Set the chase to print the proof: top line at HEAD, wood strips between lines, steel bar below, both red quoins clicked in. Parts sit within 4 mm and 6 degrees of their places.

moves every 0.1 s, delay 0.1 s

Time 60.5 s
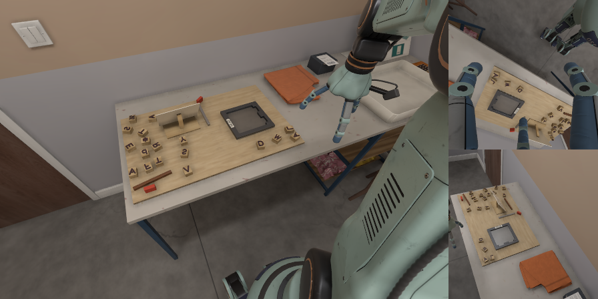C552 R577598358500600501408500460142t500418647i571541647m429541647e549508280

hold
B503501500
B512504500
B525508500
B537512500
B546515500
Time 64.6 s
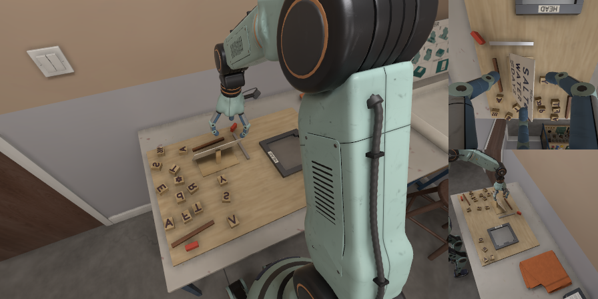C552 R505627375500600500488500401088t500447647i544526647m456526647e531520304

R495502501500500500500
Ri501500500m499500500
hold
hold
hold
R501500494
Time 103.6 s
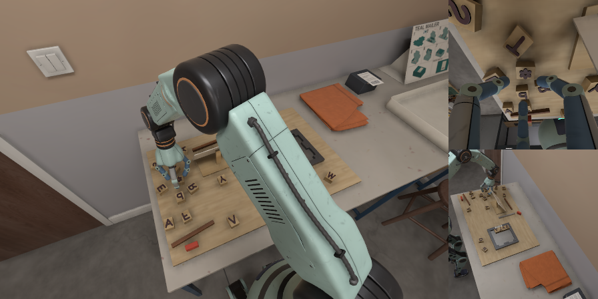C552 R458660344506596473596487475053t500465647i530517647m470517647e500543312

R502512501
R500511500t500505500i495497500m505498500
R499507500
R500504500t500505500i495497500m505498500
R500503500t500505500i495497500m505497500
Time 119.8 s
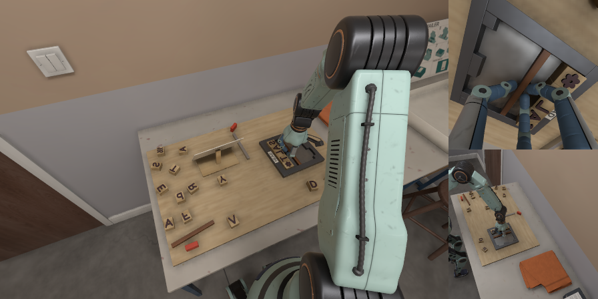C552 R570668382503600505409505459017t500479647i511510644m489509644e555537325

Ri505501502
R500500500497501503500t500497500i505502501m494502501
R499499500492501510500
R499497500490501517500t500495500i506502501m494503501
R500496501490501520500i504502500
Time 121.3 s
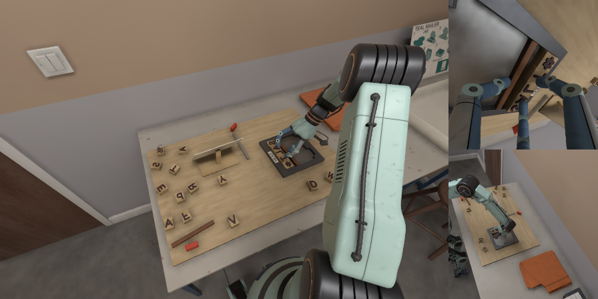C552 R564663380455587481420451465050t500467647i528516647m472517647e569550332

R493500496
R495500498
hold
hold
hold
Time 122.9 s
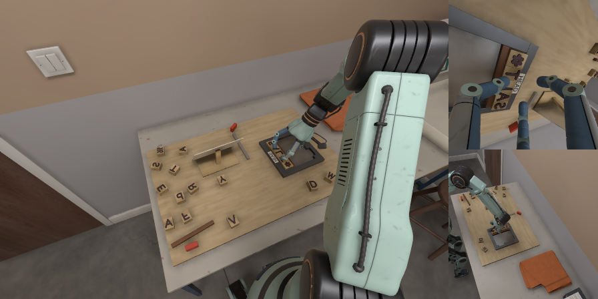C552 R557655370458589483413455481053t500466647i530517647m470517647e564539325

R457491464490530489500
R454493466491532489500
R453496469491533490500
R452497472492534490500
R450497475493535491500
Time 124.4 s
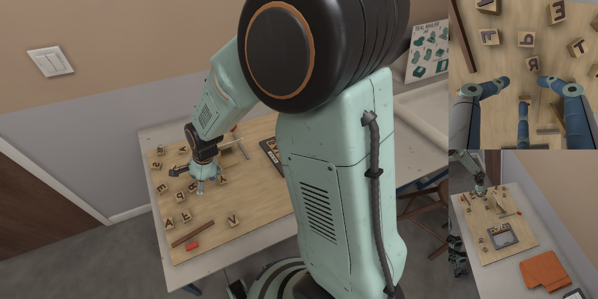C552 R480652337490599504514497599054t500466647i530517647m470518647e521519296

R474508513501519499500
R485508513500512499500
R493508509
R498505505
hold
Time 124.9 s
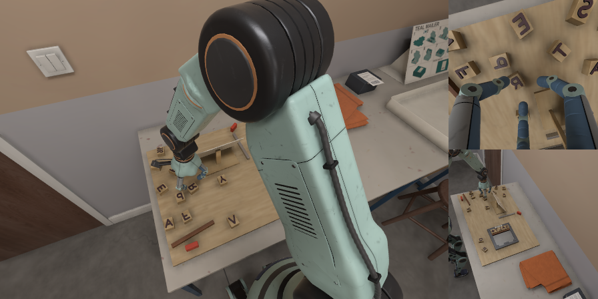C552 R470657342494600507537496593054t500466647i530517647m470518647e511525300

hold
hold
R500500500500501500500
hold
hold
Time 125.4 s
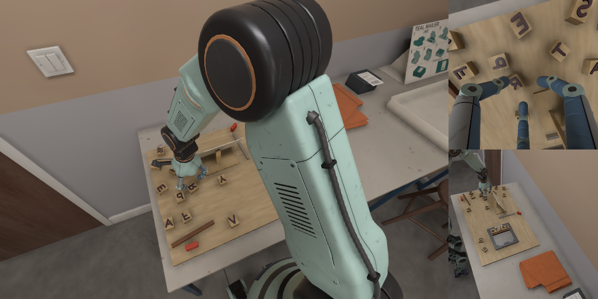C552 R470657343494600507538496592054t500466647i530517647m470518647e511526301

R500506500
R500512499
R500515499
R501516500
R501514500
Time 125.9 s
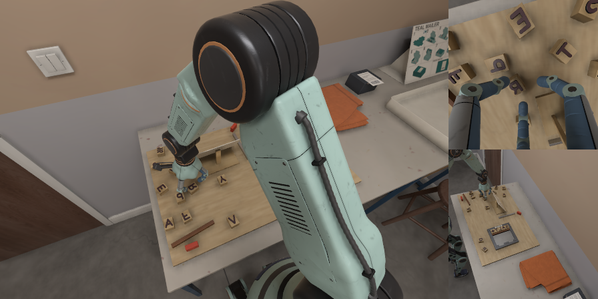C552 R470662343494600507538496592054t500466647i530517647m470518647e509528302

R500511500t500505500i496498500m504497500
R500507500
R500504500t500505500i496498500m504497500
Rt500505500i496497500m505498500
Rt500505500i496497500m505498500
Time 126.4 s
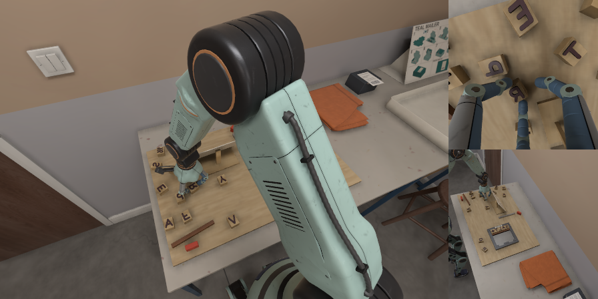C552 R470666343494600507538496592044t500471647i526515647m474515647e507531305

Rt500501500i496497500m501499500
Rt500503499i497498499m504497498
Rt500505498i495498498m506495497
hold
R500499500t500507498i495498498m506494498
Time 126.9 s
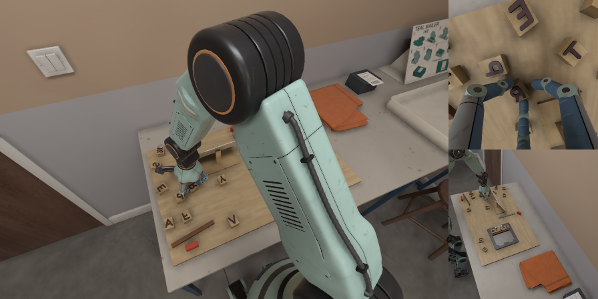C552 R470666343494600507538496592037t500473647i521512645m477515646e507531305

R500493498
R503486494m506493498
R512480487
R524478483500502500500
R540481485500503500500
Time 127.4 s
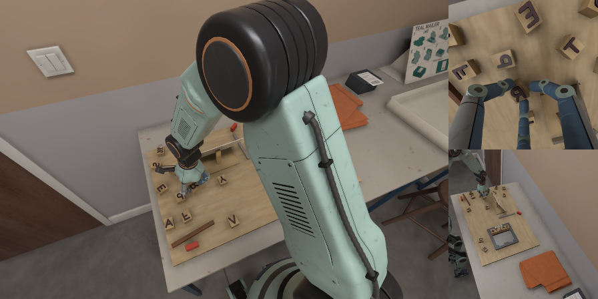C552 R473660339494600507538496592033t500474647i517510644m477515647e511526301

R553485490500504500500
R559490497500504500500
R560493503500504499500m505492497
R562495508499505499500
R561497512499505499500
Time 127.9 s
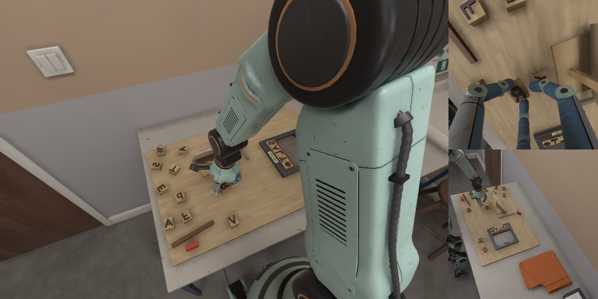C552 R503653336494600508545496589033t500474647i517510644m477515647e527516294

R561499515500504499500
R561499517500504499500
R559499520500504499500
R558500522500504499500
R558502525500504499500
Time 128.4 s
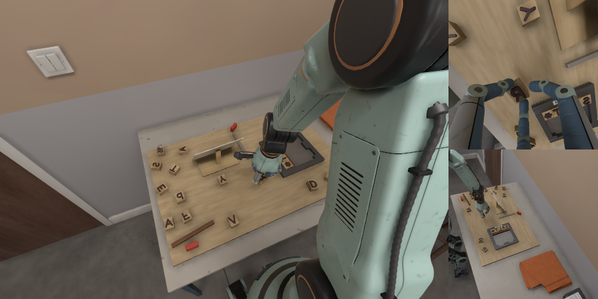C552 R536652345495600508552496585033t500474647i517510644m477515646e540514296

R557503528500504499500
R555503530500504499500
R553504532500504499500m504491498
R546505532500504499500
R537506531501503499500
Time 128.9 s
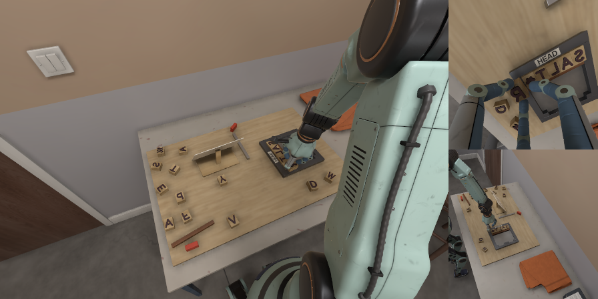C552 R565654360495600508558496581034t500474647i517510644m476515647e552520306

R527507528501502499500
R518508524
R508508516500501499500
R502507508
R500504503
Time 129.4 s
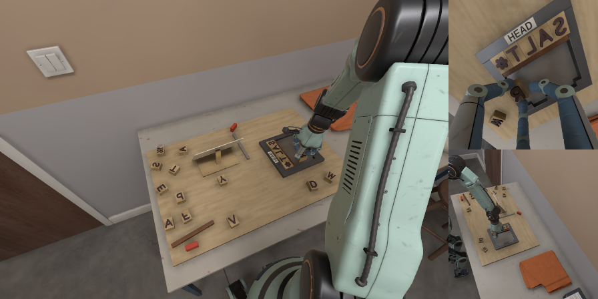C552 R576658372496600508561496579034t500474647i517510644m475514647e559527315

hold
hold
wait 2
R499504500500498499500
R499508500500497499500m507493497
R499512500
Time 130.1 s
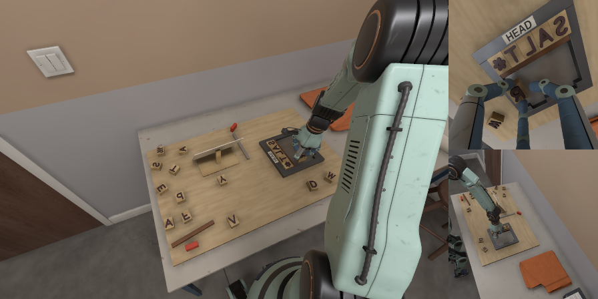C552 R576659373497600508559495580034t500474647i517510644m475514647e559529316

R500512499500499500500
R500510499
R500506499
R500504498
R500502498t500504499m505494498
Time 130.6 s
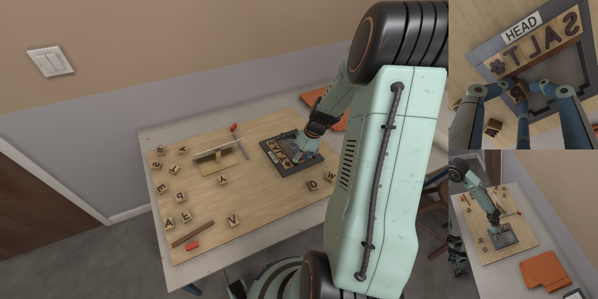C552 R576664372497600508558495581034t500474647i517510644m476514647e560531319

Rt500501499m502498499
R501500500t500499500i501501500m499501500
Rt500497500i503502500m497502500
Rt500496500i504502500m496502500
hold
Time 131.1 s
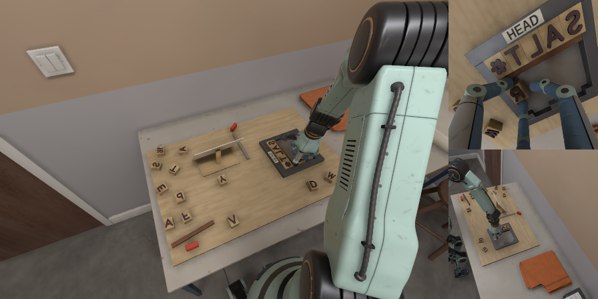C552 R576665372497600508558495581038t500471647i518511644m474516647e560532319

Ri505503501m499500500
Ri505503502
Ri505503502
Ri504502502
hold
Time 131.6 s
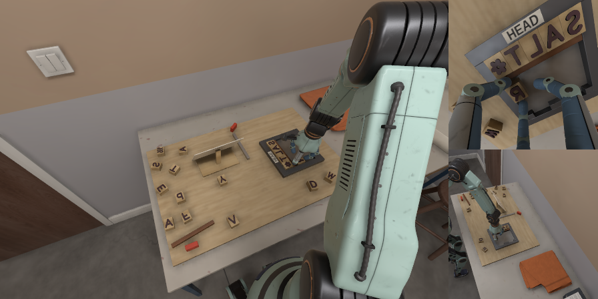C552 R576665372497600508558495581046t500468647i525515646m472516647e560531319

hold
R500493496
R500485491t500497500i503502500m498501500
R494477483
R486474476499499500500
R470476471499497500500
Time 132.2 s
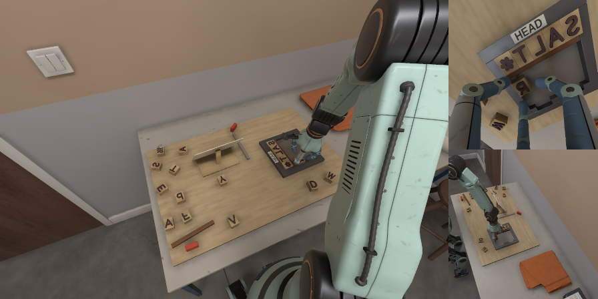C552 R575659368497600508558495581051t500466647i528517647m471517647e559527314

R456480469500496500500i501500500
R448486471500496500500
R444490474499496501500
R442493477499496501500
R440494479499496501500
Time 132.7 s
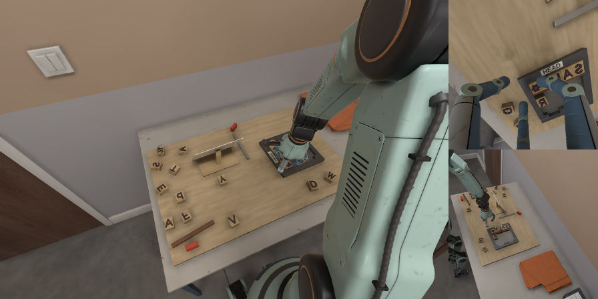C552 R552649353497600508553495585053t500466647i530517647m470517647e547515299

R439496481500496501500
R439497483500496501500
R438498484499496501500
R437499485499495501500
R437500486500495501500
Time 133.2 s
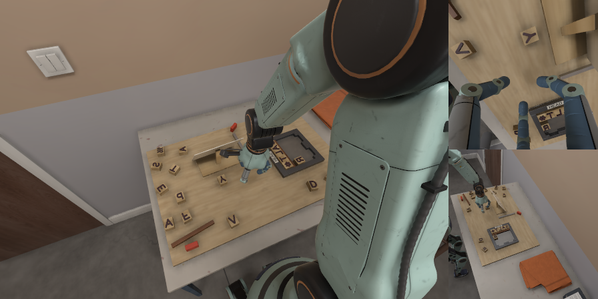C552 R519647343496600508546495588053t500466647i530517647m470517647e536513291

R436500488500496502500
R436501489500496502500
R437502491500496501500
R436503493499496501500
R436504494499496501500
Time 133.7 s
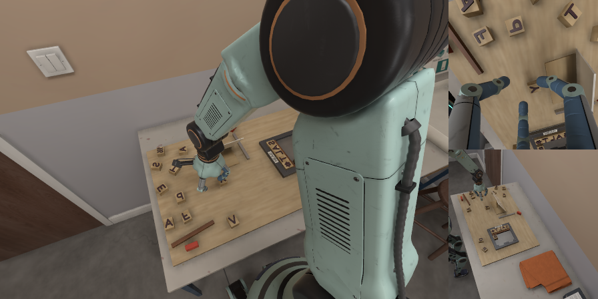C552 R485647336495600508539495592053t500466647i530517647m470517647e523516291

R436506497500496501500
R438507500500496501500
R444509504500496502500
R453511509500497502500
R465514513500498501500
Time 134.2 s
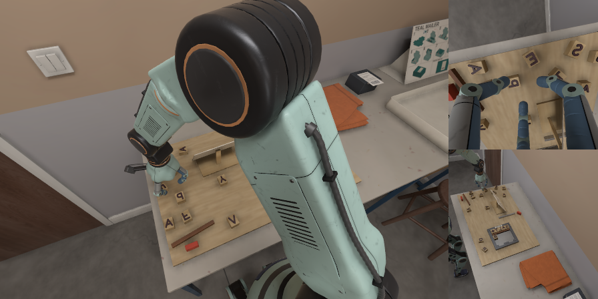C552 R452650335494600506532496595053t500466647i530517647m470517647e506525295

R477515515
R488512512500499501500
R495508509
hold
hold
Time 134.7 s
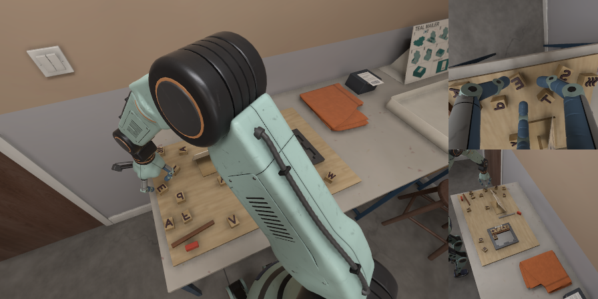C552 R441656341493600506530496595053t500466647i530517647m470517647e497534300

hold
hold
hold
R500506500
R500512500
R500515500
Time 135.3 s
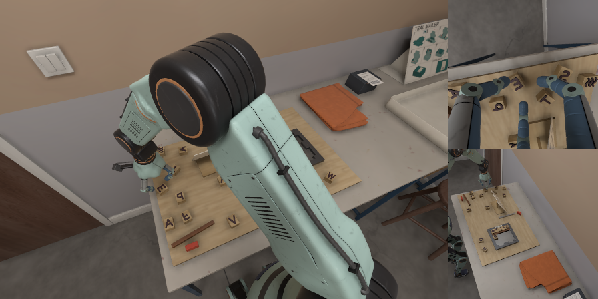C552 R441657341493600506530496595053t500466647i530517647m470517647e497535301

R500516500
R500515500
R500512500t500505500i495497500m505497500
R500507500
R500503500t500505500m505497500
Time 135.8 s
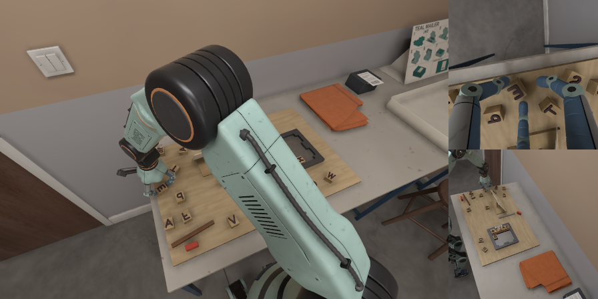C552 R441665341493600506530496595051t500466647i529517647m471517647e494539303

R500501500t500505500i495497500m505497500
Rt500503499i497498499m503498499
Rt500505498i494496498m507495497
Rt500505498i495497498m507495497
Rt500506498i495497498m507494497
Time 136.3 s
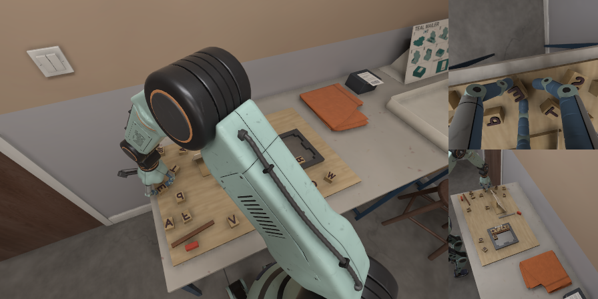C552 R441666341493600506530496595038t500472646i522513646m477515647e494540303

hold
R500499500m505494498
R501492498
R503484494
R510474489
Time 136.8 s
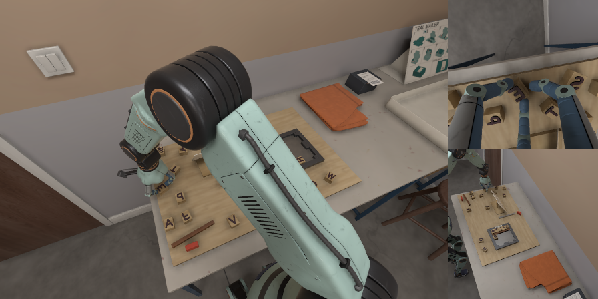C552 R441665341493600506530496595034t500472646i518510644m478515646e494539302

R519467486500501499500m504493498
R535466488500503500500
R550472493500504500500
R559479499500504499500
R562485504499504499500
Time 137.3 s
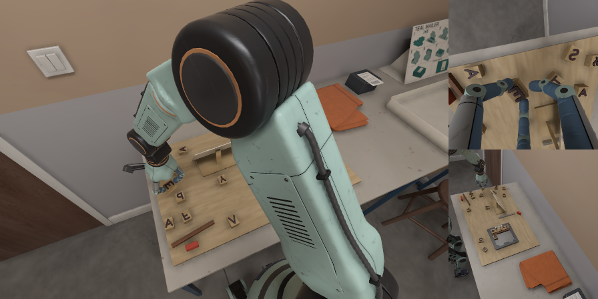C552 R456649335493599507533496594034t500472646i517510644m478515646e508524295

R564490508499504499500
R564493511500504499500
R563495513500505499500
R564496514499505499500m504492498
R564497516500505499500
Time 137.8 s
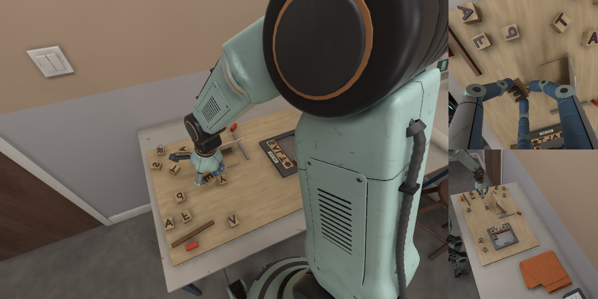C552 R490643339493600507540496591034t500472646i517510644m478515646e526514290

R563499518500505499500
R563500520500505499500
R562501521500505499500
R562502522500504499500
R562503523500504499500
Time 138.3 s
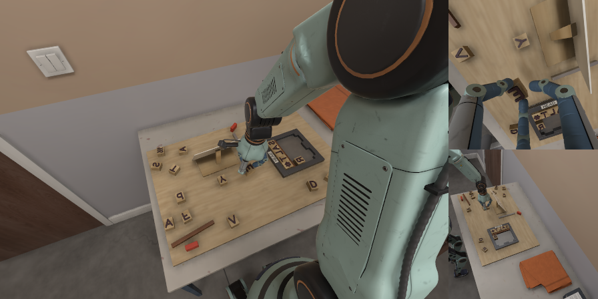C552 R524643349494600507549496587034t500472646i517510644m477514647e538512291

R561505525500505499500
R560507527500505499500
R559509530500505499500
R556511532500504499500
R548515533501504499500
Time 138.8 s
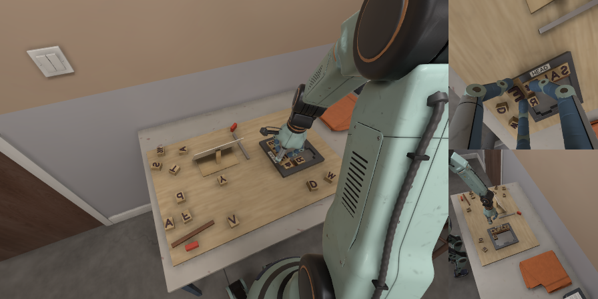C552 R556645362494600507556497583034t500472646i517510644m477514647e549517302

R538519532501503499500
R523521528500502499500
R511520523
R503516515
R499511508
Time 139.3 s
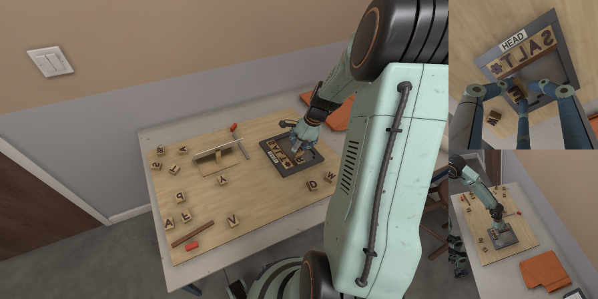C552 R573655377495600507559497580034t500472646i517510644m477514647e558528316

R499506503
hold
R500500501
hold
hold
hold
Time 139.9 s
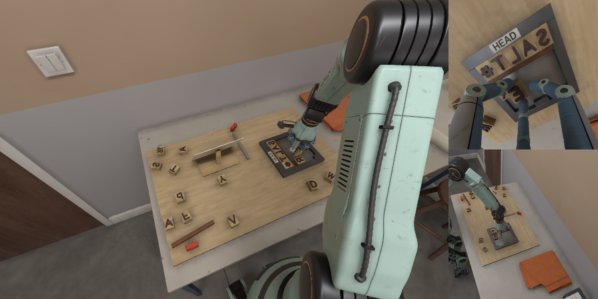C552 R573658380496600508559496580034t500472646i517510644m477514647e558531319

R500504500500501500500
R500509500
R500512500
R500512500
R500510500
R500507499
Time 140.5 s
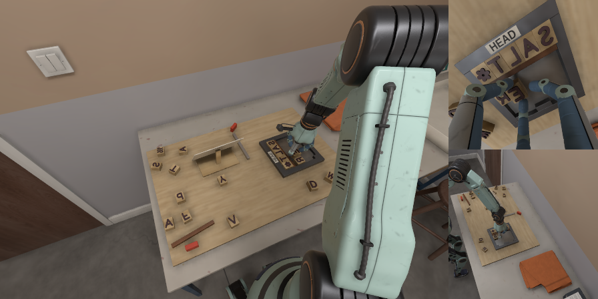C552 R573662380496600508560496580034t500472646i517510644m477514647e559533321

R500505498
R500502498t500504499m503494498
Rt500501500m501498500
Rt500499500i501501500m499501500
R501500500t500497500i503502500m497502500
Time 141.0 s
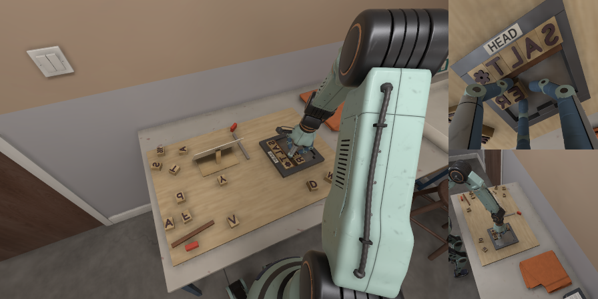C552 R573664379496600508560496580034t500472647i517510644m477514647e559534322

Ri504502500
Rt500498500
Ri505503501m498501500
Ri505503502
Ri505503502m499500500
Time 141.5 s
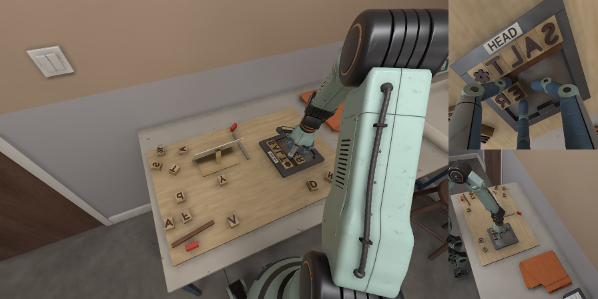C552 R573664379496600508560496580042t500469647i521512644m474516647e559534322

hold
Ri502502501
hold
hold
R499492502i501500500
R497484506t500497500i503502500m497501500
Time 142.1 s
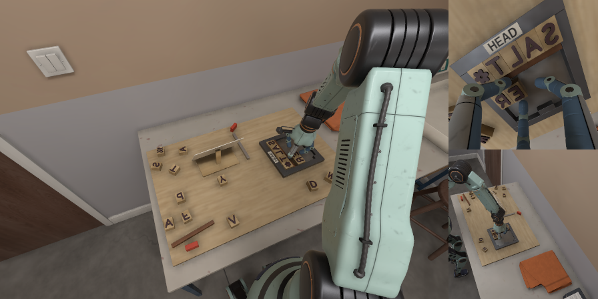C552 R573664379496600508560496580047t500469647i526516646m473516647e559534322

R490479514500499500500
R481477522500498500500
R468478528500496500500
R455481530500494500500i501500500
R446486525500492500500
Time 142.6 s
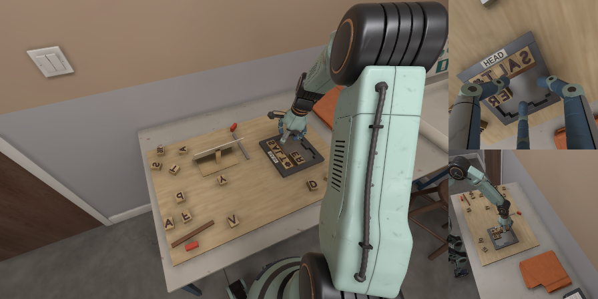C552 R562653390496600508556496583053t500466647i529517647m470517647e554532321

R442489519500492500500
R440492513500492500500
R438494510500491500500
R438496505500491501500
R438497502500491501500
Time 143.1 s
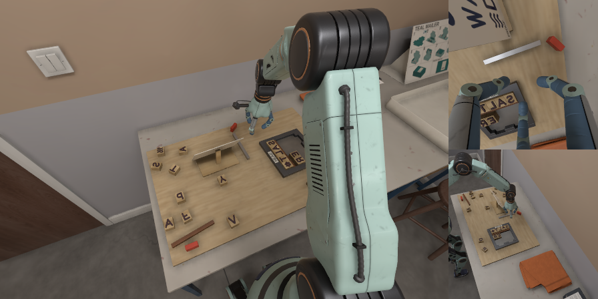C552 R530648398495600506543496590053t500466647i530517647m470517647e540535323

R438497498500490501500
R438498495500490501500
R439500492501491501500
R438501489501490500500
R440500486500490500500
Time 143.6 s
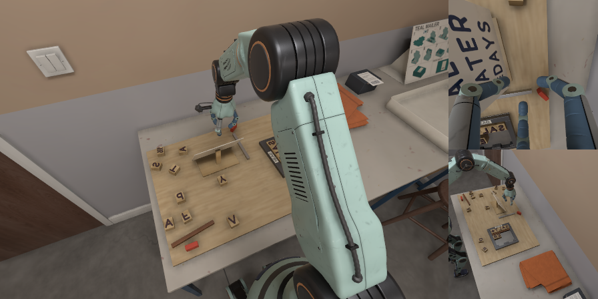C552 R496647396494600506526496597053t500466647i530517647m470517647e526538323

R441501482500491501500
R442503477500491501500
R445504474500490501500
R446505468500490501500
R452507464500491501500
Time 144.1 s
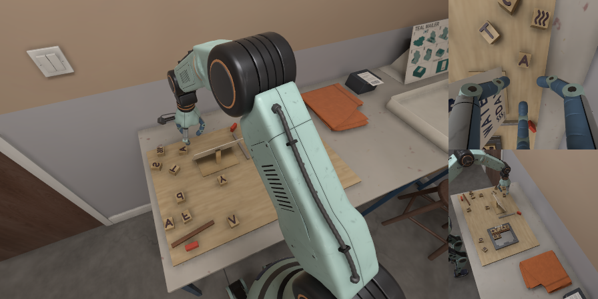C552 R464648384493600505507496600053t500466647i530517647m470517647e511541319

R462509462500492501500
R473511462500494500500
R486512467500496500500
R494512474
R499510483500499501500
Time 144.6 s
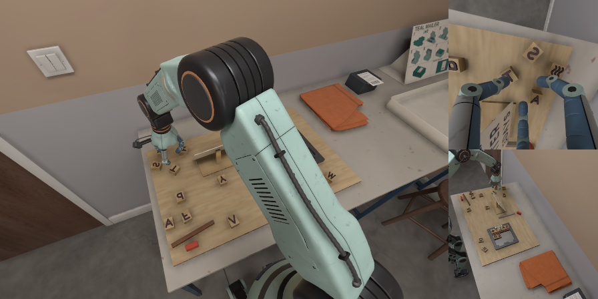C552 R448654365492600504496496600053t500466647i530517647m470517647e502540311

R501508492
R501505497
hold
hold
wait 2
R500506501
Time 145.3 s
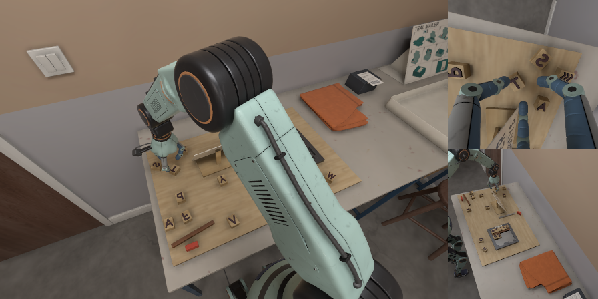C552 R448656361491600504496495600053t500466647i530517647m470517647e501540310

R501512500
R501515500
R500516500
R500515500
R500511500t500505500i496498500m505497500
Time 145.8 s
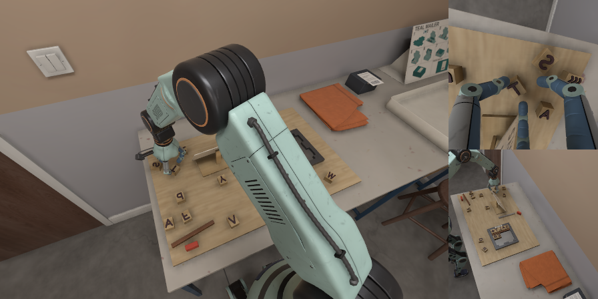C552 R448663361491600504496496600053t500466647i530517647m470517647e499543312

R500507500
R500504500t500505500i496498500m505497500
Rt500505500i496497500m505497500
Rt500505500i496497500
Rt500501500i498499500m502499499
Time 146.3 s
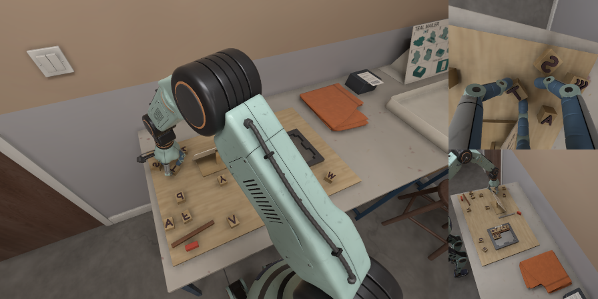C552 R449666361491600504496495600041t500472647i525514647m475514647e499545313

Rt500503498i497498498m506496497
Rt500505498i495497498m508494497
Rm507495497
R500499501t500506498i496498499m506494498
R500493503
